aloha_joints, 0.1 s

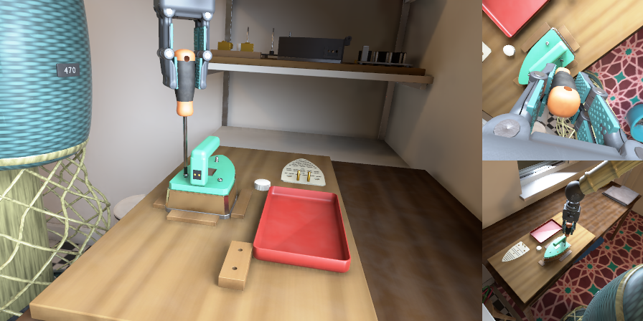R joints 157 20 28 129 -40 -46 98, 541 -113 239, 1 0 -100, -73 -68 0, 31. Torso joints 548. Camera 798 -593 280, -29 90 -31, 94 32 5
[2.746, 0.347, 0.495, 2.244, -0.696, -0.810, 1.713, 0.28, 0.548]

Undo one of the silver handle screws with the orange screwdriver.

[2.674, 0.455, 0.586, 2.240, -0.819, -0.901, 1.318, 0.23, 0.548]
